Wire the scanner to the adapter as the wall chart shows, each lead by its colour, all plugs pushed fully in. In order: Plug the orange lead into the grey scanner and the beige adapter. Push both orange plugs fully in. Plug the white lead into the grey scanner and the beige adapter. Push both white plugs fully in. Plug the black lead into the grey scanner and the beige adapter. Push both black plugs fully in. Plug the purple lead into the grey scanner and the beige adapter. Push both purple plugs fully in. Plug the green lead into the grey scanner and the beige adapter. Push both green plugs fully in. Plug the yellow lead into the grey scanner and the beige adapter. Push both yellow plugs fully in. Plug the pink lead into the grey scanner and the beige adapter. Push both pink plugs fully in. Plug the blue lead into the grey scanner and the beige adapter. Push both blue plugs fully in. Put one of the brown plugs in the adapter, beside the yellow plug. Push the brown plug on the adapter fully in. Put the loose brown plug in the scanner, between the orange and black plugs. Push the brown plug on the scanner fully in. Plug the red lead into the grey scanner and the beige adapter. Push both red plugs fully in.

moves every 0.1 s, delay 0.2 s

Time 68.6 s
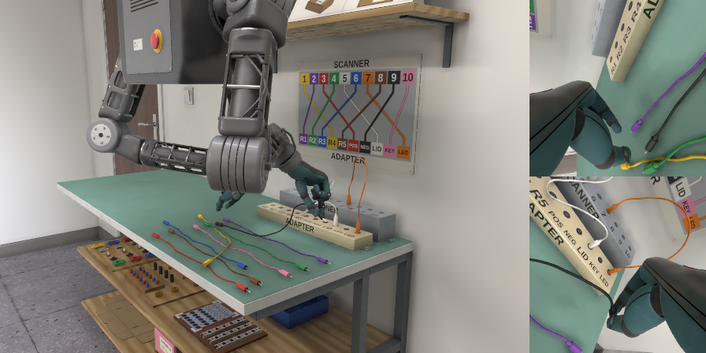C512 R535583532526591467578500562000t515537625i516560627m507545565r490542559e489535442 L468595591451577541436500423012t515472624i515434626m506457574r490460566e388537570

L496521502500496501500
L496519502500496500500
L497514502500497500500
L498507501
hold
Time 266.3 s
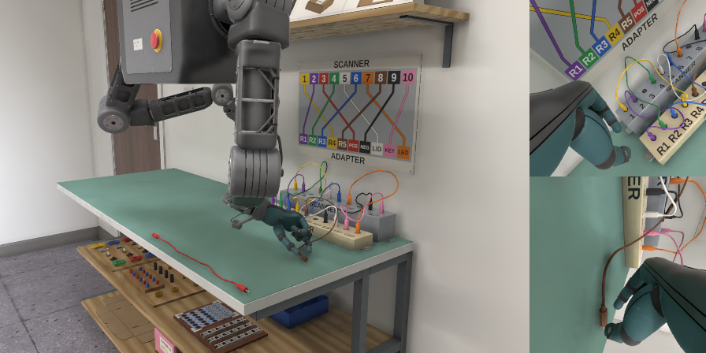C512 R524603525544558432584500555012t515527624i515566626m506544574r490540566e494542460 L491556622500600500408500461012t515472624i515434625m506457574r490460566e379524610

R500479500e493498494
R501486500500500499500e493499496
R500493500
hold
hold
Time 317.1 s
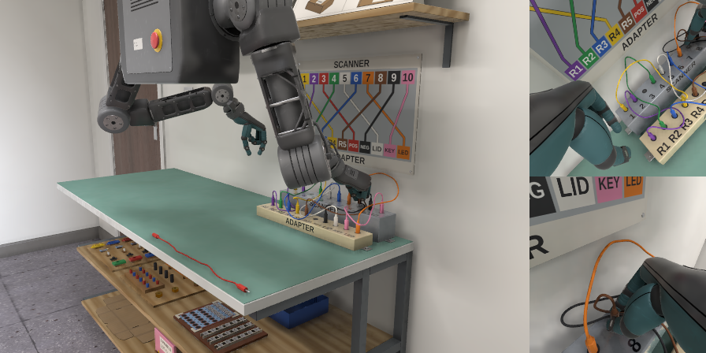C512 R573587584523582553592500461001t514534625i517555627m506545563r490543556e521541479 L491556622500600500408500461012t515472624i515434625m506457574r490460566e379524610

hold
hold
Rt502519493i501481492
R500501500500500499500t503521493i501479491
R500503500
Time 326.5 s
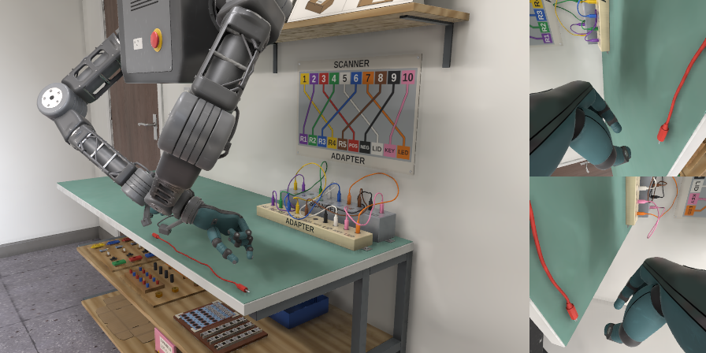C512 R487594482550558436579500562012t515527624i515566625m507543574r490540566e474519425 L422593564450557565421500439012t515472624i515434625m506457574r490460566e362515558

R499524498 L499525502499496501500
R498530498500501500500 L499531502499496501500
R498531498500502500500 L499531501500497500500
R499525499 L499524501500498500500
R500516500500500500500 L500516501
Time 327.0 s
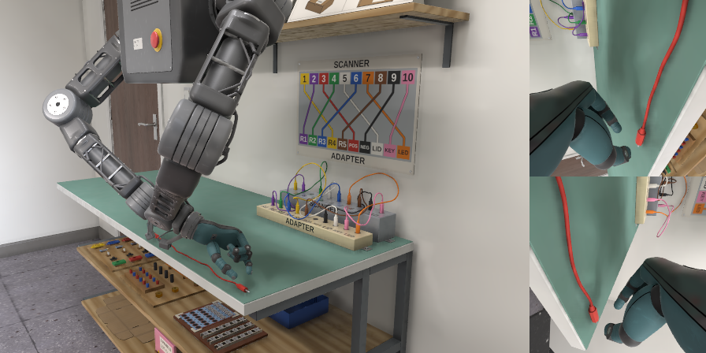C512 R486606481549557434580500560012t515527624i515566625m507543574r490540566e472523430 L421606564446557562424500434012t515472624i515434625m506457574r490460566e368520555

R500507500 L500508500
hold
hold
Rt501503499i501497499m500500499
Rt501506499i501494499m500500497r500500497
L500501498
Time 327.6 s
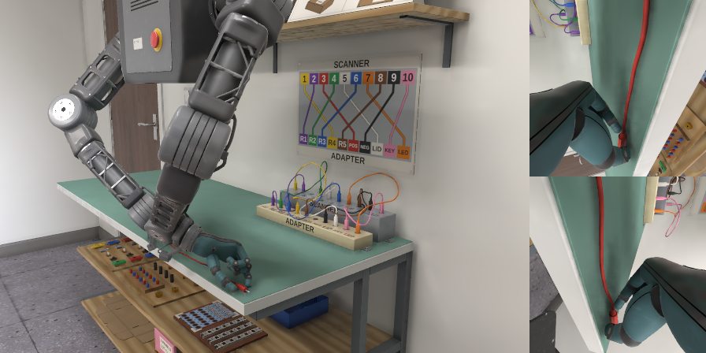C512 R485610481549557435580500560011t515528624i515566625m507543574r490540566e472525433 L421609564445557562425500434012t514472624i515434625m506457574r490460566e370522555

Rt501504499i501495499m500500497r500500497 L500501496
Rt500502500i500496499m500500497r500500497 Lt501501501
Rt500500501i500499500m500500497
Rm500500497r500501498
Rt500495501i499505501m500501499 Li501502500
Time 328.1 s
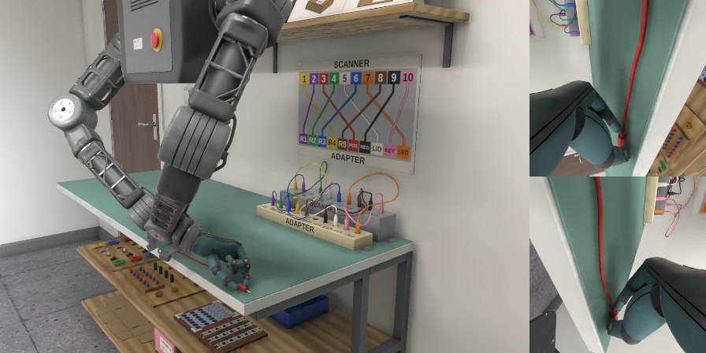C512 R485610481549557435580500560003t515534623i516560624m507543569r490540562e472525432 L421609564445557562425500434012t514471624i515433625m506457574r490460566e370522554

Rm500500502r500501501 Lt502502500
Rm500500503r500500503 Li501503500
Rt500505500i500497500m499500506r500499506 L501501498t501495500i501507500
Rt500505500 L501500497
Rt500505500i500496500 L501500496i501508500
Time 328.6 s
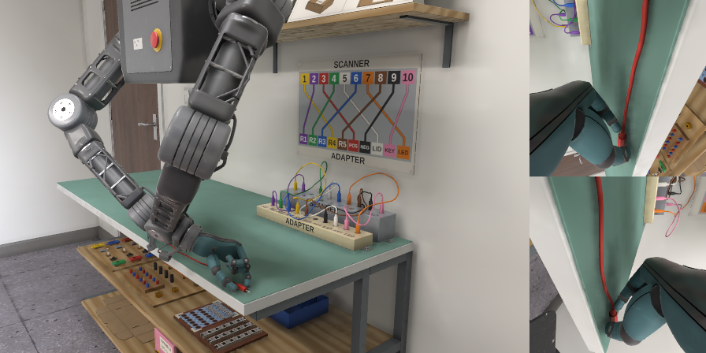C512 R485610481549557435580500560008t515530624i515564625m507543571r490541564e472525432 L421609564445557562425500434012t515472625i515434626m506457574r490460566e370522554

Rt500504500i500496500 Lt500494500i501509499
Rt500504500 L500500498t500495500i501510499
Rt500504500i500495500 Lt500495500i502511499
Rt501502499i501497499 Lt500498500i501508499
Rt501506498i501493498m500500498r500500498 Lt501494498i502509497m500500499r500500499
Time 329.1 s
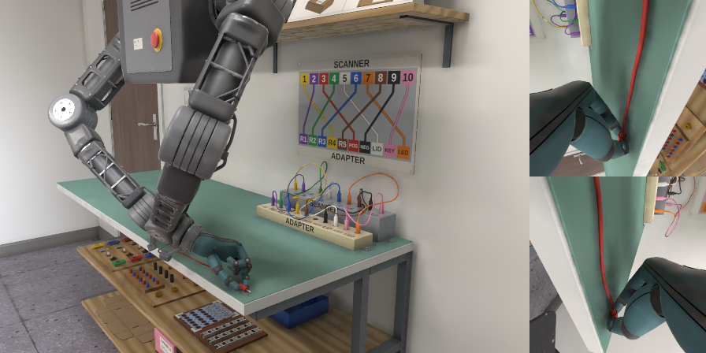C512 R486610481549557435580500560001t515536625i515560626m506544574r490540566e472525432 L422609563445557562425500434001t515464625i515440627m506457574r490460566e370522554

Rt502510496i502490496m500500497r500500497 Lt501489496i502512495m500500497r500500497
Rt501506498i501494498r500500497 Lt502484494i502513494
R499500500t501504499i501496499m500500497r500500497 L499500499m500500497r500500497
R499496501501500502500m500500497r500500497 L501496499499499498500t502487495i503515494m500500497r500500497
R499490505503499504500t500504499m500500497r500500497 L504490499497498495500t502489496m500500497r500500497
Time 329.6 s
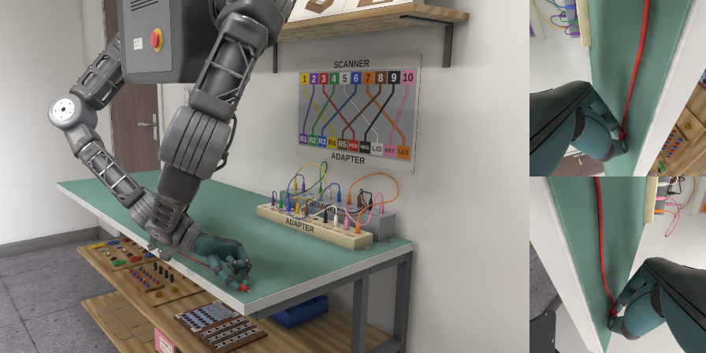C512 R486610481549557435580500560000t515536624i516559625m506544571r490540563e472525432 L422609563445557562425500434000t515462624i516441626m506456571r490460563e370522554

R502483512505498507500m500500497r500501498 L512483502496497492500t501492498i502511497m500500497r500500497
R507477521508497509500 L521478507495496490500t501495499i501508498m500500497r500499497
R515474530510496510500 L532477515495494488500m500500497
R520474535510496512500e519498490 L539477521494494487500t501493498r500499499e500503510
R523474539510496512500 L542477524494494486500i500507498r500499500e502506511
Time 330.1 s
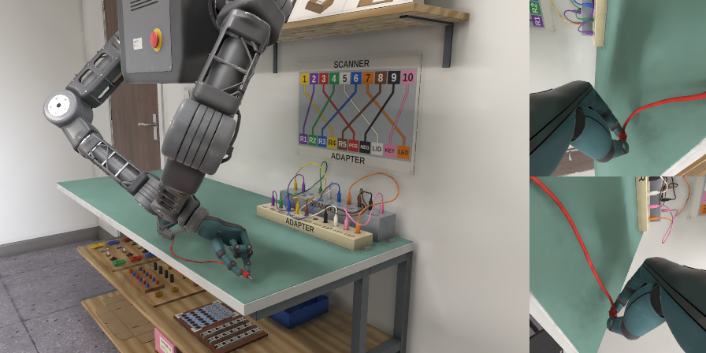C512 R487602488544568442578503563000t515536624i516559626m506544567r490541560e475522427 L428601565450568554429504430000t515464625i516442626m506456567r490459558e367520556

R524474541511496512500 L542477525494494486500
R523474540511497512500 L541478524494494487500
R523474539510496512500 L542478524494494487500
R524476540510496512500 L542478524494494486500
R525477540511496513500 L542479525494494486500
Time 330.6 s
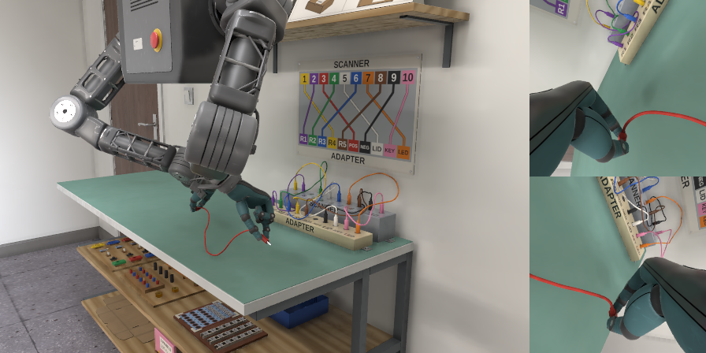C512 R499589510529586459572508569000t515536624i516559626m506544567r490541560e483522424 L451590577464584540440512421000t515464625i516442626m506456565r490458558e369523559

R525481541512496514500e520513513 L542481525494494485500
R526485542513496514500e523515516 L543484525494494485500m500500501r500500501
R526488543513496515500t501505498i500495498m500500499r500501499e524515519 L544488526493493484500e525518507
R526489543513495515500t501506498i500494498 L544490526492493483500e527519520
R527491544513495515500t501507498i501493498m500500498r500501498 L544491527492493483500e528518524
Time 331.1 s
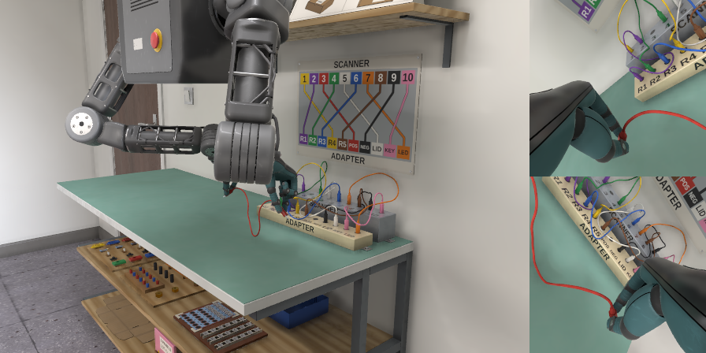C512 R512579533508598480565510576000t515536624i516559626m506544567r490541560e492529431 L475580590484595526454516413000t515464625i516442626m506456566r490458559e378530560

R527492544514495516500t501508497i501492497m500500497r500501498 L544492527493493483500i501508497e529516528
R527491543514495516500t501510497i501491497r500501498 L544493526492492483500e530514522
R528492543514496516500t502511497i502490496m500501498 L544493526492492483500t502493498i501507498e530512522
R528493543513496516500r500500499 L544493526492493483500t502491498i501508498e529510522
R527494542513496516500t501510497 L543493527492493483500t502490497i502510497m500499499r500500499e529507526
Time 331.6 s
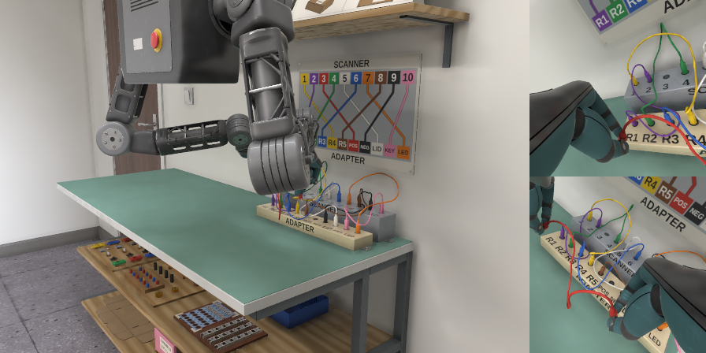C512 R526574557481598504555507584000t515537624i516558625m506544564r490543557e507536444 L500576603513599511472514405000t515464625i516442626m506456566r490458559e393539571

R523501538512496514500 L544493526492493483500t501489497i502512496m500499498r500500498e529505525
R520510531510497512500 L543494526493493484500t501489496i502513495m500499497e528503526
R515522523507498509500 L540499523493493485500t501487496i502514495r500499498e526501523
R511531516505499506500 L536506521493493486500t502486495e522500515
R507535512504499504500 L529514517494495488500t502487496e517499515
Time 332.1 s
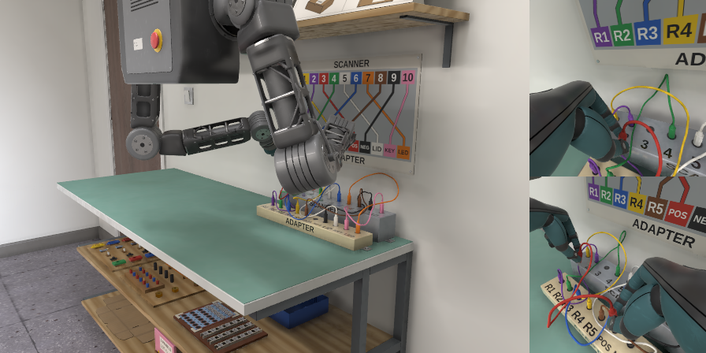C512 R538576579455587522547502588000t515537624i516558625m506545563r490543556e521539461 L527573618543590500489506401000t515464625i516442626m507455564r490457557e413543587

R506534510504499504500 L522520513496496490500e513498514
R505526508503500503500 L515518510498497493500e509499507
R504517505 L510513505498498496500
L504507501t501489496i502512496m500500499
R500503500500500500500t501507498i501493498m500500499 L501502501t501493498i501508498
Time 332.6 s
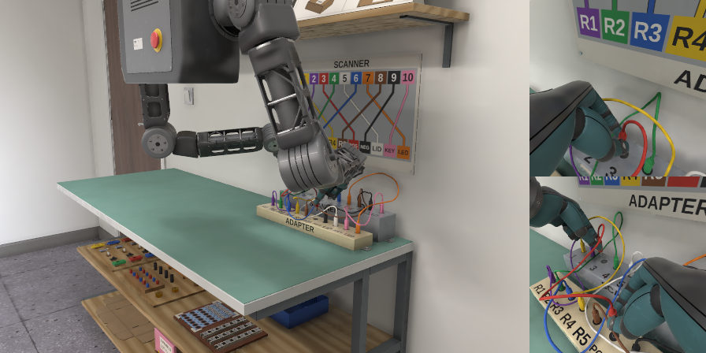C512 R541591584449582526545500589000t515537624i516558625m506545563r490543556e522540467 L539580624557582497497499400000t515464625i516442626m507455563r490457556e420542591

Rt500504499i500496499m500499500 Lt501494498i501507498m500501501r500501501
R500500500m500499502r500499501 Lt501493498m500501502r500501502
Rr500499502 Lt500493498i501509497m500501503
Rm500500502
R499501500
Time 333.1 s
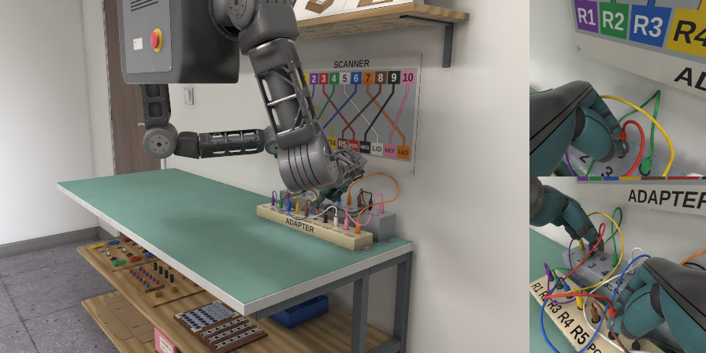C512 R541592584449582526545500589000t515536624i516559625m506544564r490542557e522540468 L539581624557582497497499400000t515464624i516442626m507456565r490458558e420542591

R497505498 L500503501
R495509497 L500505501
R496509497 L500506501
R498507499 L500506500
R500505500 L500504500
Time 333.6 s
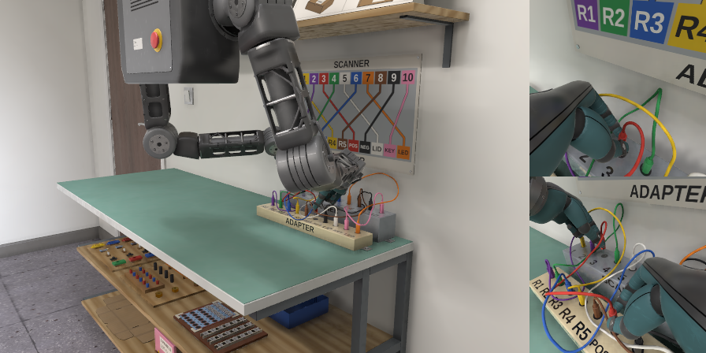C512 R540594584449582526545500589000t515536624i516559625m506544565r490542558e521540467 L539582625557582497497499400000t515464625i516442626m507456566r490458558e420542591

R500503500 L500503500
R500502500 L500503500
R500502500 L500503500
hold
R500501500
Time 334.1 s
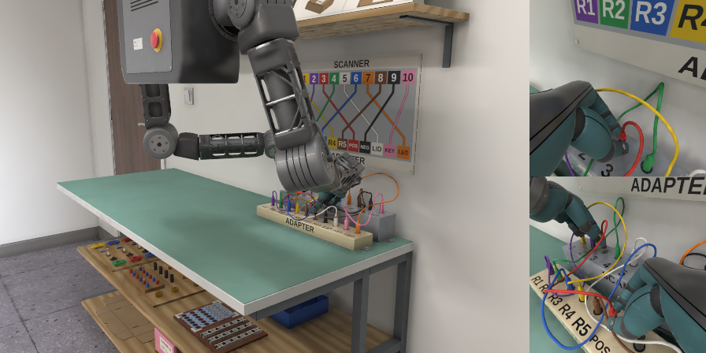C512 R539596584449582526545500589000t515536624i516559625m506544565r490542558e520540467 L540584625557582497497499400000t515464625i516442626m507456566r490458558e420543591

hold
Lt501492498i502510497
Rt501506498i501494498m500500501r500500501 Lt501489497i502512496
Ri501493498 Lt502485495i503516494m500499499r500500499
R500502499t500507498m500500499r500500499 L499501500t501490497i502511496m500499498r500499498
Lm500499498
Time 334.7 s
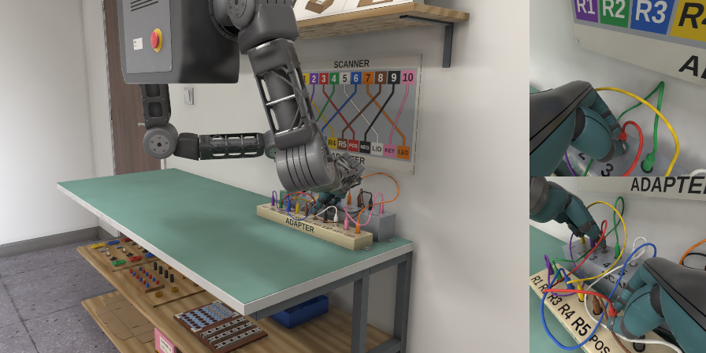C512 R539596584449582526545500589000t515537624i516559625m506544566r490542558e521540467 L539584625557582497497499400000t515464625i516443626m507456566r490458558e420543591

R499501500i501492498r500501498 L500501500
R499501500t500509497i501490497m500501498 Li501510497m500500499
Rt501511496i502489496 Li501511497
Rt501513496i502487496r500500499 Lt501488497i502513496
Rt501514495i502486495 Lt501486496i502515495
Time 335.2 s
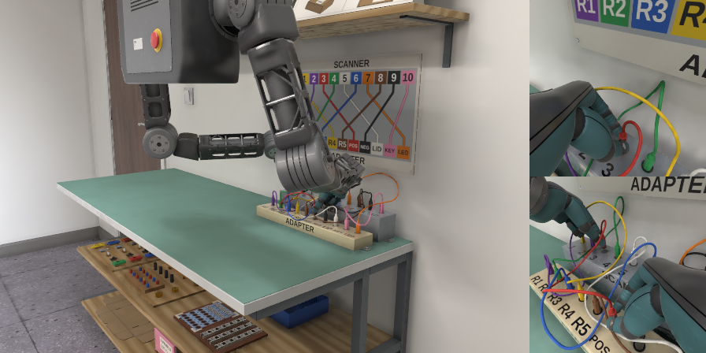C512 R539597584449582526545500589000t515537624i516559625m506545564r490543557e520540467 L539585625557582497497499400000t515464625i516443626m507455564r490457556e420543591

Rt501516494i502484494 Lt501483494i502518493
Ri503484494 Lt502481493i503520492
hold
L500502500
hold
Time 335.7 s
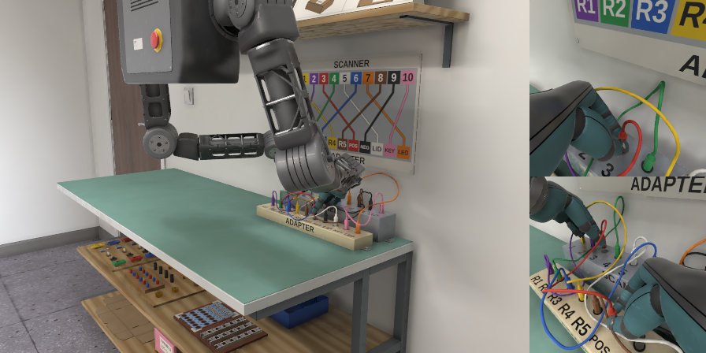C512 R539597584449582526545500589000t515537624i516558625m506545563r490543556e520540467 L539585625557582497497499400000t515463625i516443626m507455563r490457556e420543591

hold
R501502498 L500501499501500500500
R502502497 L500502499502500500500
R502503497 L500503498
R500505499 L500504499
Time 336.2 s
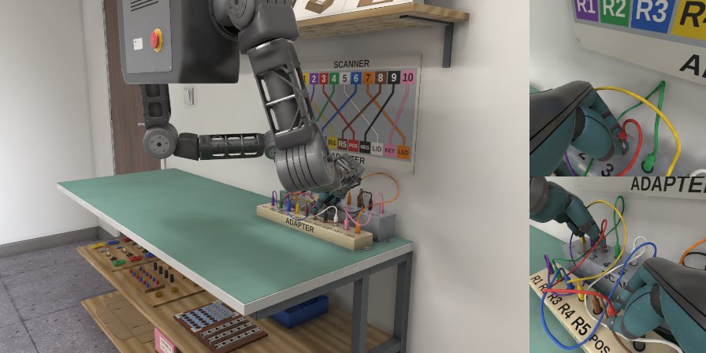C512 R540597583449582526545500589000t515538624i516558625m506545563r490543556e521540467 L539585625557582498497500400000t515463625i516443626m507455563r490457556e420543591

R499506499 L499505499
R499506499 L499506499
R499504499
hold
R499502499 L500501499
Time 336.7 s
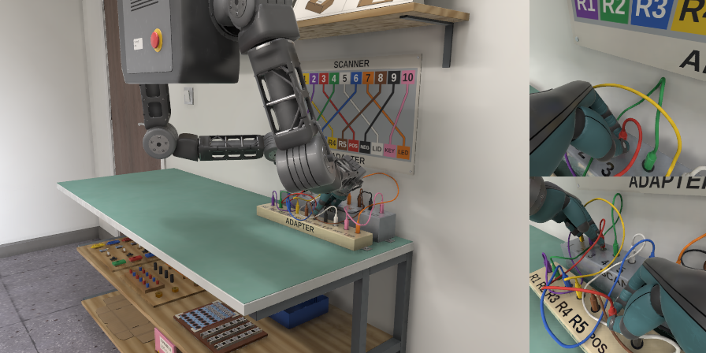C512 R540598583449582526545500589000t516538624i517558625m506545563r490543556e521540467 L539586625557582499497501400000t516463625i516443626m507455563r490457556e420543590

R499500499 L500500499
hold
hold
Rt501514495i502485494
Rt501516495i502484494
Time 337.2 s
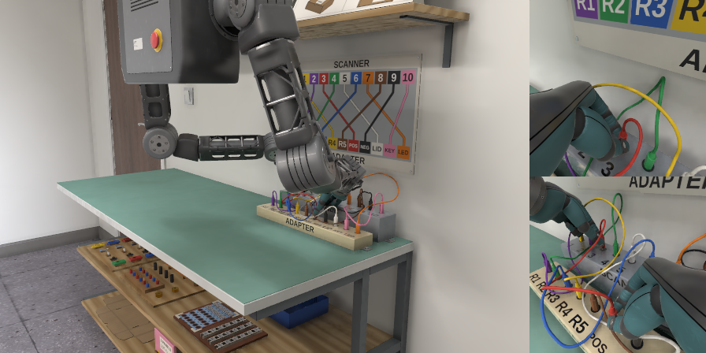C512 R540598583449582526545500589000t516538624i517558625m506545563r490543556e521540467 L539586625557582499497501400000t516463625i516443626m507455563r490457556e420543590

R500501500t501515495
Rt501511496i502489496m500500502r500499502 L501500500t500487495i502514494m500500502r500501502
R500501500t500501499i500497499m500499504r500498506 Lt500498499i501503498m500501507r500501505
Rt499494500i499504500m500499509r500497507 Lt500505500i500496499m500501506r500503507
Rt499494500i499504500m500499505r500498507 L500500501t500505500i500495500m499501508r500502507
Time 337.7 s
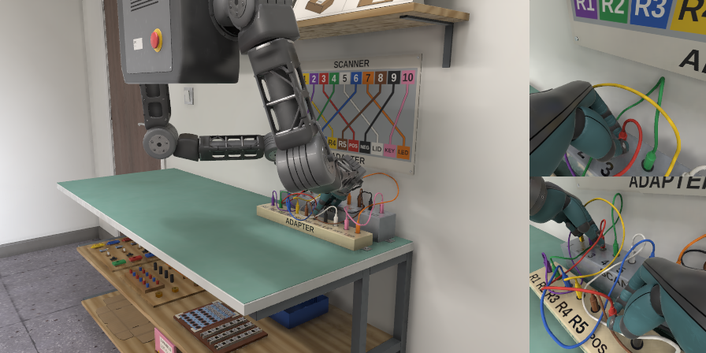C512 R540598583449582526545500589000t516537624i516559625m506545564r490542557e521540468 L540586625557582499497501400000t515464624i516443626m507455564r490457557e420543590

R500500500t499494500i499504500r500500505 Lt500505500i499495500m499500507r500501505
Rt500496501m500500502 Lt500502500i499497500m500499507
Rt500497501i500501500 Li500499500
Rt500500501m500500502
Rt500501500i500499500m500500502 Li500501500
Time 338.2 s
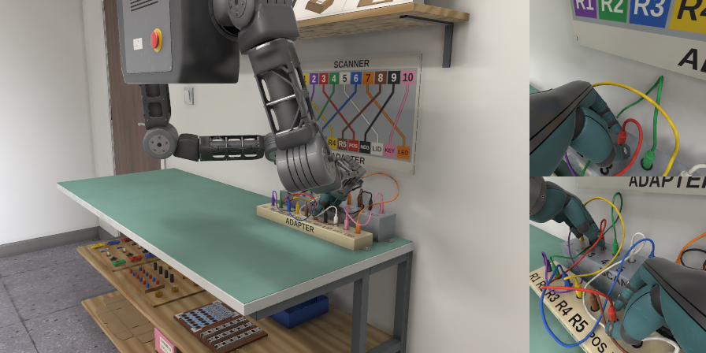C512 R540598583449582525545500589009t515530625i515563625m506544572r490540566e521540468 L540586624557582499497501400007t515469624i515437625m507458575r490460566e421543590

Lm499498502
hold
R499499501 L500498502
R499493502501500501500r500500501 L501492502m500497501
R498487503 L502486503
R499489503 L502488502
Rr500500499
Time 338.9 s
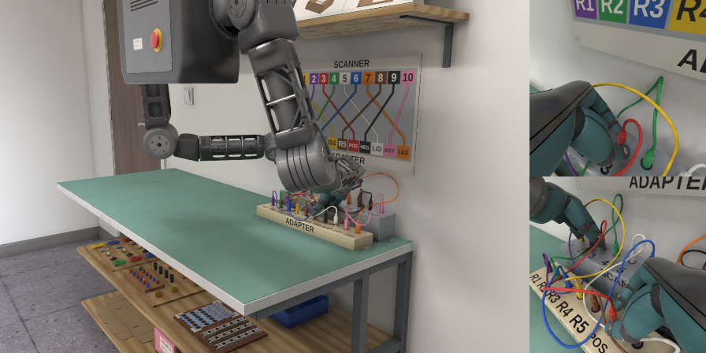C512 R540597583449582526545500589007t515531625i515562625m507544574r490540566e521540467 L540585624557582499497501400007t515469624i516438625m506456575r490460566e421543590

R500500500 L500499500
hold
hold
Lm500501500
Rt500505500i501496500 Lt500495500i500505500m500502499
hold
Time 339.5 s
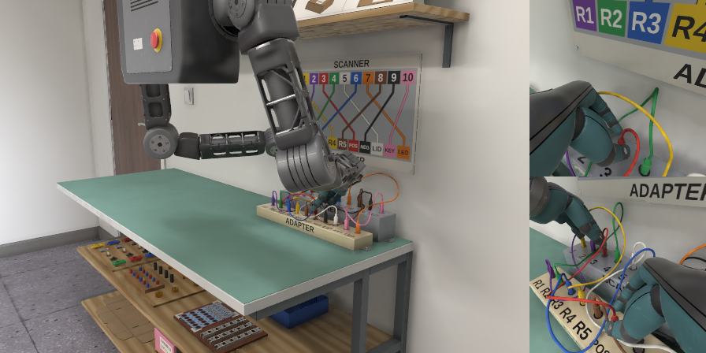C512 R540594584449582526545500589007t515531625i515562625m507544574r490540566e521540467 L540582625557582499497501400008t515469624i516438625m506455576r490460566e421543590

Rt500505500i500495500 Lt500495500i501505500m500501499
Rt500505500i500496500 L500501500t500495500i501506500
Rt500505500i500495500 Lt500495500
Rt500505500i501495500 Lt500499500i501505500
Rt500504499i501496499 Lt500492497i501509497m500500499r500500499
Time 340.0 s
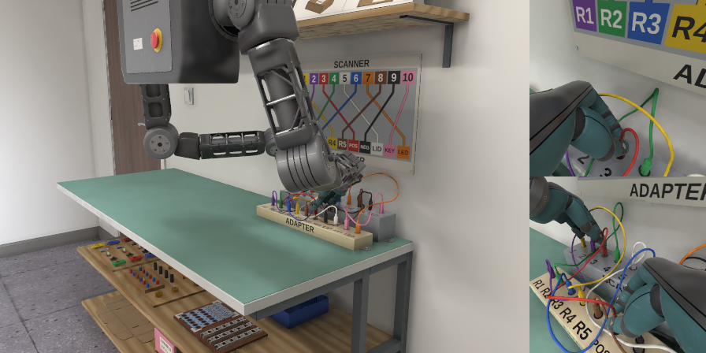C512 R540594584448582526545500589000t515537625i516557626m507544574r490540566e521540467 L540582625557582499497501400000t515463625i516444626m506457575r490460566e421543590

R500501500t501513496i502488496m500500498r500500498 Lt501485495i502516494m500500497r500500497
Rt501520493i503481493m500500497r500500497 Lt501480493i503519492
Rt501520492i503480492m500500497r500500497 Lt502480493m500500497r500500497
Rm500500497r500500497 Lm500500497r500500497
Rm500500497r500500497 Lm500500497r500500497
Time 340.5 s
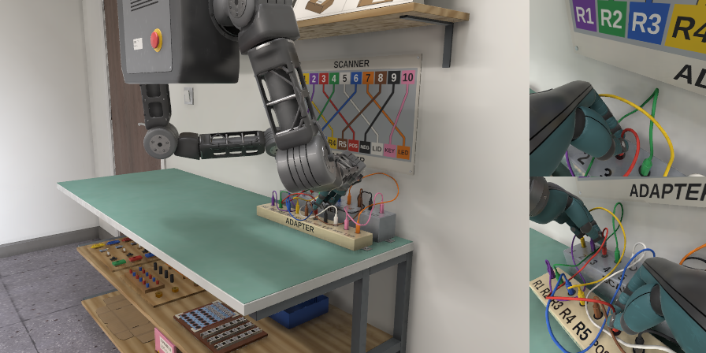C512 R540594584448582526545500589000t516539625i518555626m507544571r490540563e521540467 L540582625557582499497501400000t515462625i518446626m506457571r490460563e421543590

R500500500m500500497r500500497 Li502519492m500500497r500500497
Rm500500497r500501497
Lm500500497r500499497
Rm500500497r500501498
R500501500 L500502500m500500497
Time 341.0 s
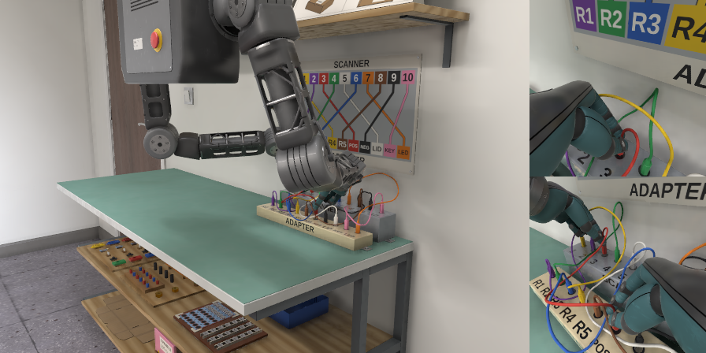C512 R540594584448582526545500589000t514542624i523553626m507544566r490541558e521540467 L540582625557582499497501400000t515461625i516446626m506457567r490459558e421543590

R500503500m500500497r500501498 L499504500r500499499
R500505500 L498506500
R499506499 L497508499m500499498r499499499
R498507498 L497508499
hold
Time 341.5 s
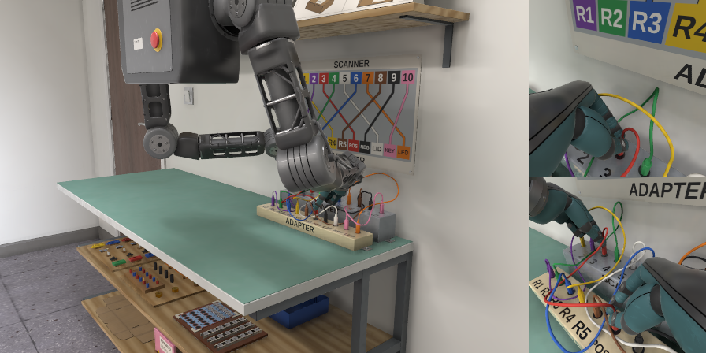C512 R540595584448581526545500589000t515542624i523553626m507544563r490542556e521540467 L540582625558581499497501400000t516462625i516446626m506456564r490458556e420543590

hold
L496508498
L494510498e496500503
L494513498
L494514497
